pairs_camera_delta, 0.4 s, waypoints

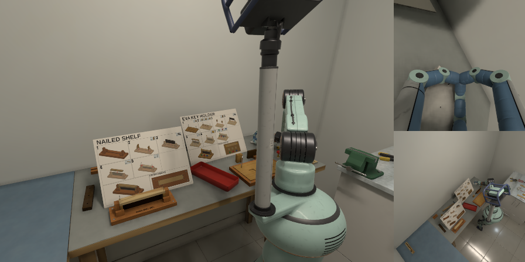R 416 55 1565, -66 5 75, 57 -62 54, 0, tips 0 -6 132, 5 3 132, -5 4 133. Base. Camera 634, 0 -94 -35

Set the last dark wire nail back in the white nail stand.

position x=+0 y=-1 z=-1 rotation rx=-0.1 ry=+0.0 rz=+0.3 grip=+1 thumb thumb_x=+0 thumb_y=-1 thumb_z=+0 index index_x=+1 index_y=+1 index_z=+0 middle middle_x=-1 middle_y=+1 middle_z=+0 | base forward=+0 left=+0 turn_left=+0.0
